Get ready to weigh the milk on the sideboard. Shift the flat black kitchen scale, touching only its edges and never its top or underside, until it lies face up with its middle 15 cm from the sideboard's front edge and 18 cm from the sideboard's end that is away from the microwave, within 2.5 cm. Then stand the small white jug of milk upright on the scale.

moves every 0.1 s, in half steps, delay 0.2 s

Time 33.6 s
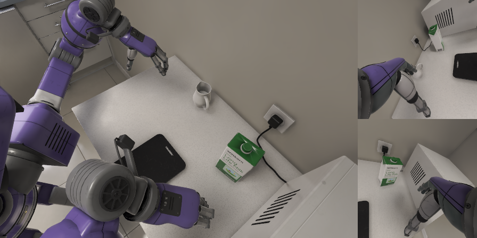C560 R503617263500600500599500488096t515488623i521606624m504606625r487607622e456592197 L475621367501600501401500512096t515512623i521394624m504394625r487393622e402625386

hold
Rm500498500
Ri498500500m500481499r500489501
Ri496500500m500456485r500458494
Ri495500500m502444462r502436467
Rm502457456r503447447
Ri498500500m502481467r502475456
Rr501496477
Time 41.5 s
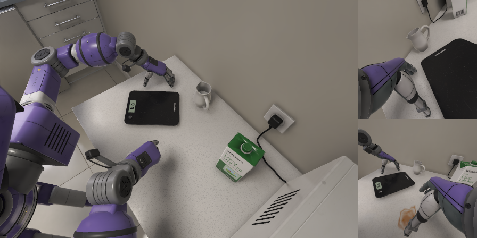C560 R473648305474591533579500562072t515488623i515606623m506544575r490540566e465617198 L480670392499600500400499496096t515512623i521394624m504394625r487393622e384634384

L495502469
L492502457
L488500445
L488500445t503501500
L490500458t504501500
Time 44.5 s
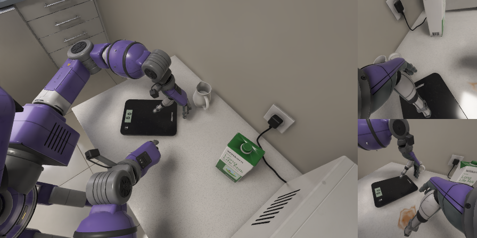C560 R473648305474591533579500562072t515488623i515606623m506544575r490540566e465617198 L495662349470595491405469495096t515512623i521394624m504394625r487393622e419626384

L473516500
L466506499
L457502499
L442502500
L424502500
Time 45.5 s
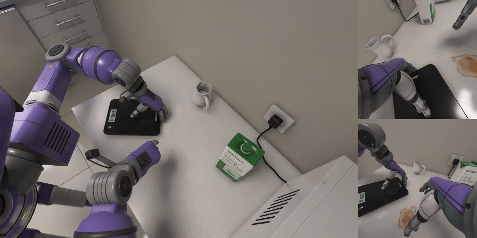C560 R473648305474591533579500562072t515488623i515606623m506544575r490540566e465617198 L470668349471595491405471495096t515512623i521393623m504392625r487391621e395631386

Lm500504502
Lr500503501
hold
L500500500i499502500
L510484502
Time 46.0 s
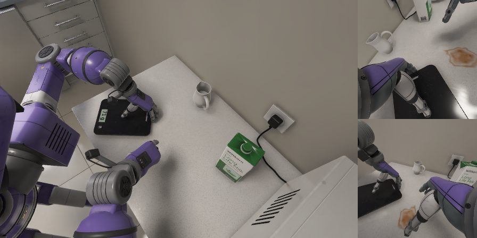C560 R473648305474591533579500562072t515488623i515606623m506544575r490540566e465618198 L464668349471595491405470495096t515512623i521395624m504393626r487393622e389632385

L525464501
L545442504503500496500i500499500m499501499r500499500
L560426512506502495500m500498499
L566422520509504491500i501498500
L573424524512506487500
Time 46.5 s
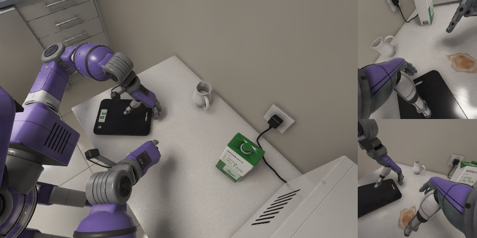C560 R473648305474591533579500562072t515488623i515606623m506544575r490540566e465618198 L470659350472596492404471495096t515512623i520396624m504396626r488395622e400630386

L579432527513506487500
L583442532513506487500
L591464535515506486500
L594486535516506483500
L599506537516506483500
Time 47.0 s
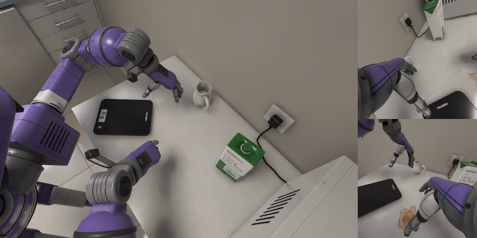C560 R473648305474591533579500561072t515488623i515606623m506544575r490540566e465617198 L492641358482598503402482498096t515512623i521394624m504394626r487394622e419623384

L599516537514506484500
L594520535513506487500e544500485
L588520532513506487500e546504484
L568518524510504488500
L546512515507502492500
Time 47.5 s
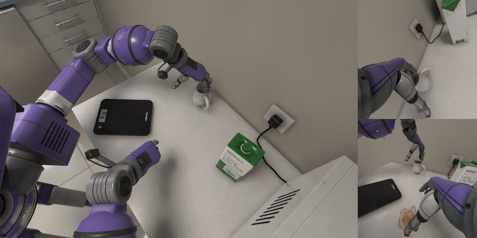C560 R473648305474591533579500561072t515488623i515606623m506544575r490540566e465618198 L516642367494599515400493502096t515512623i521394624m504394626r487394622e429621380

L522508509
L506502504
L501500502
hold
L500504500t500497501i500506501m500502500r500502500
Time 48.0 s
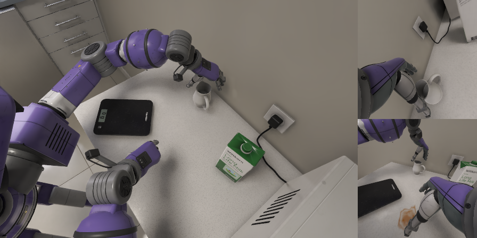C560 R473648305474591533579500562072t515488623i515606623m506544575r490540566e465617198 L527645371499598521400499503096t515512623i521394624m504394626r487394622e435622378

L499518503501500497500t500492501i500512501m500508499r500508499
L499532507t500489502i500515501m500511500r500511499
L498542510499500498500t500489501i500505500m500511500r500511500
L500548509t500495500i500504500m500505500r500505500
L499544507t500497500m500505500r500505500
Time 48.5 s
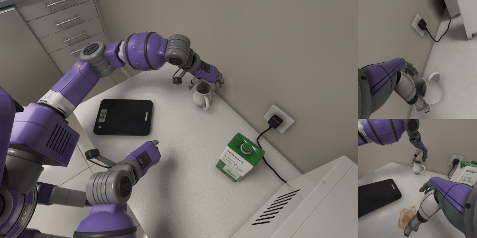C560 R473648305474591533579500562072t515488623i515606623m506544575r490540566e465617198 L527649372501598521400500503083t515503625i521408626m504403625r488403621e433623379

L500536504t500497500m500504500
L501520502t500498500m500501500
Lt500486500i500508500m500503500
Lt500498500i500501500m500501500
Lt500491500i500506500m500505500
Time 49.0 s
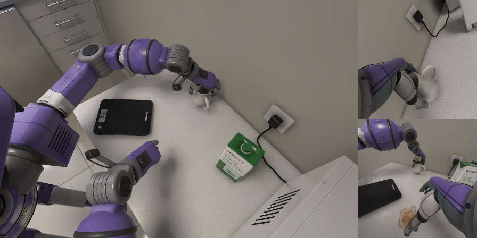C560 R473648305474591533579500562072t515488623i515606623m506544575r490540566e465617198 L527658373501598521400500503073t515497625i521410625m504409625r488409621e431625380

Lt500502499i499500500m500502500r500503500
Lt500498500i500499500m500505500r500505500
Lt500503500i500499500m499505500r500505500
Lr500505500
Lm500501500r500505500
Lt500490499i500505500m500502499r500504500
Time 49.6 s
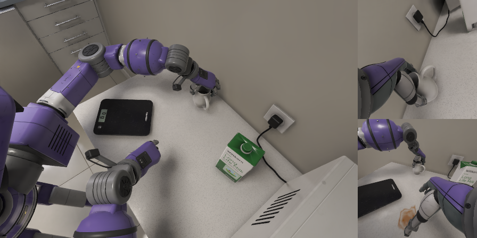C560 R473648305474591533579500562072t515488623i515606623m506544575r490540566e465617198 L527658373501598520400500503063t515492625i521413626m504416625r488415621e431625380

Lt501478498i500511500m500505499
Lt502470495i499516499m500508499
L500498500m500508499
L500486500t502472494i499518498m501512498r500504500
L500472500m501513498
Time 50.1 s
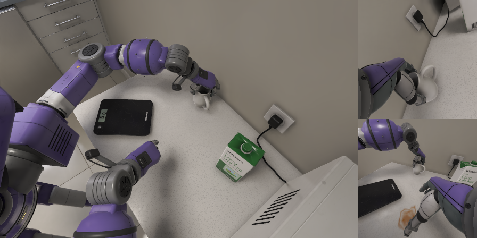C560 R473648305474591533579500562072t515488623i515606623m506544575r490540566e465617198 L527658373501598520400500503056t516487625i521415626m504416625r488418621e431625380

L501460497i500519498r500504500
L499452498
L499458498
L500468500
L500482500
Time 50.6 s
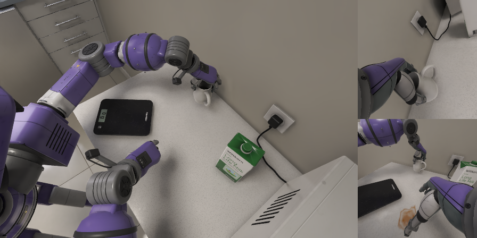C560 R473648305474591533579500562072t515488623i515606623m506544575r490540566e465617198 L527650373501598520400500503056t516487624i522416626m504417625r488423621e432623379

hold
hold
L481498494502506499500
L460496487502516499500
L437496482500524500500
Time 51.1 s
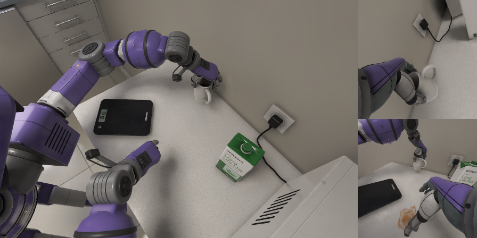C560 R473648305474591533579500562072t515488623i515606623m506544575r490540566e465617198 L526647373501598521400500504056t516487624i522416626m504417625r488423621e433622379

L419496478498532501500
L409498474498536501500
L406498473498538501500
L406496473499538503500
L403498473499538503500
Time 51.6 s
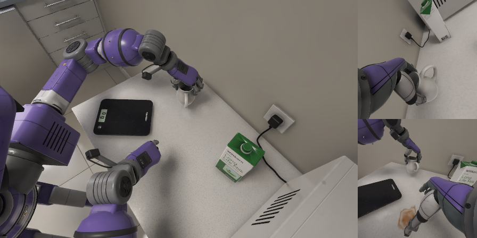C560 R473648305474591533579500562072t515488623i515606623m506544575r490540566e465618198 L507647367507598520405501530056t516487624i522416626m504417625r488423621e416625385

L403498473498538501500
L403498473498538501500e428520500
L404498474499538503500
L404498474499538503500
L403496473498538501500
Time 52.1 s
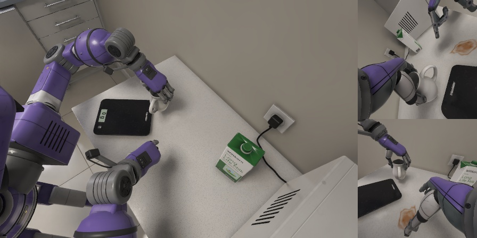C560 R473648305474591533579500562072t515488623i515606623m506544575r490540566e465618198 L478647359514598517423500564056t516487624i522416626m504417625r488423621e392633386

L406498473498538501500
L412502477499536503500
L422506479499530503500e452522484
L448518486499520503500
L476528492499512503500
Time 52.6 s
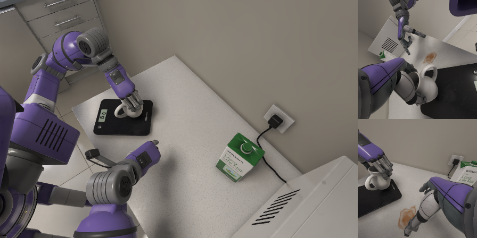C560 R473648305474591533579500562072t515488623i515606623m506544575r490540566e465618198 L455648352519598512448500586056t516487624i522416626m504417625r488423621e377641382

L492528497
L498518501
L498508501
hold
hold
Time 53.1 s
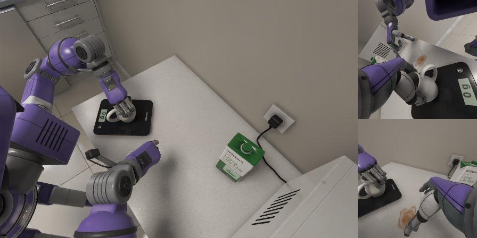C560 R473648305474591533579500562072t515488623i515606623m506544575r490540566e465618198 L451654351518598510453499588056t516487624i522416626m504417625r488423621e373644380

hold
hold
hold
Lt500473495i498517498m501511498
L500502500t500487498i499508499m500506499
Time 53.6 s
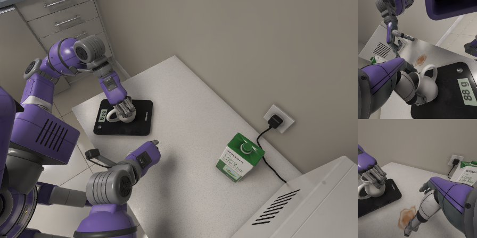C560 R473648305474591533579500562072t515488623i515606623m506544575r490540566e465618198 L451654351518598510453499588056t516487624i522416626m504417625r488423621e373644380

L500504500t501500500i501500500m500500501
L500500500t501501500i501499500m500499500r500499500
L500494500t500501500i500498500m500498500r500498500
L500482500t500501500i500498500m500498499r500497500
L500464500t500502500i500496500m500497500r500496500
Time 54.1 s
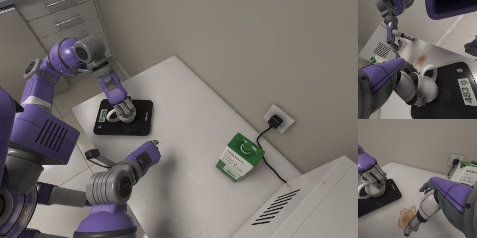C560 R473648305474591533579500562072t515488623i515606623m506544575r490540566e465618198 L451654351518598510453499588060t516490624i522415626m504416626r488423621e373644380

L500444500t500510500i500491500m500492500r500487500
L500428500t499514500i499486500m500487500r500483500
L500422500t499517500i499487500m500483500r500481500
L502428499t500515498m500486499r500486500e541468515
L502444499i500495499m500492500
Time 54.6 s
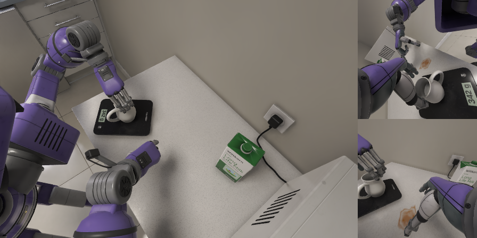C560 R473648305474591533579500562072t515488623i515606623m506544575r490540566e465618198 L451640352518598511453499588083t515501625i522402626m504405626r488407622e379641383

L499462498t500504499r500494500
L500482500i500496499
hold
hold
hold
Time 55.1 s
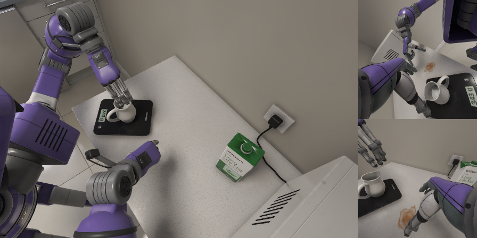C560 R473648305474591533579500562072t515488623i515606623m506544575r490540566e465617198 L451629351518598510453499588096t515512623i521394624m504394626r487393622e388635385

hold
hold
hold
hold
hold
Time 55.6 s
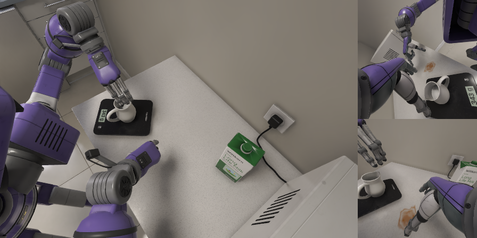C560 R473648305474591533579500562072t515488623i515606623m506544575r490540566e465617198 L451629351518598511453499588096t515512623i521396625m504394626r487393622e388635385

hold
hold
hold
hold
hold
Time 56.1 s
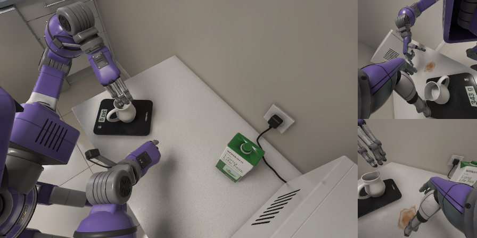C560 R473648305474591533579500562072t515488623i515606623m506544575r490540566e465617198 L451629351518598511453499588096t515512623i521396625m504394626r487393622e388635385

hold
hold
hold
hold
hold
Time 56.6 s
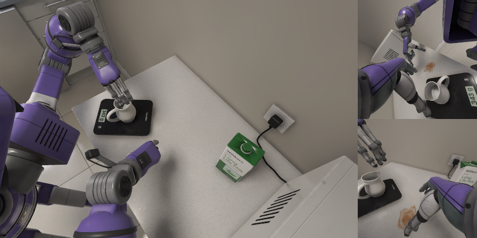C560 R473648305474591533579500562072t515488623i515606623m506544575r490540566e465617198 L451629351518598511453499588096t515512623i521396625m504394626r487393622e388635385

done
